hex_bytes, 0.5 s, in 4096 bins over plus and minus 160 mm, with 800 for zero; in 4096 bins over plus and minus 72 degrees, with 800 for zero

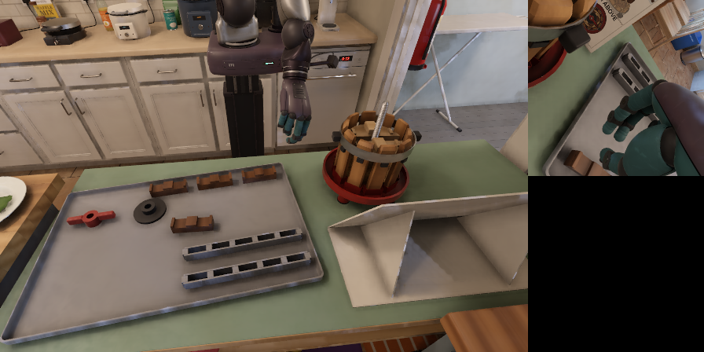R 62 399 580, -25 97 5, 22 11 -97, 14, tips 15 32 124, 24 61 125, 7 61 125, -10 40 66, -22 39 59. Base. Camera 1415, -1 68 73, 100 2 0

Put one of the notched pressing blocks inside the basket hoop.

6027E6CBC7907C5842DC7800800800800800800800800800800800800800800800800800800
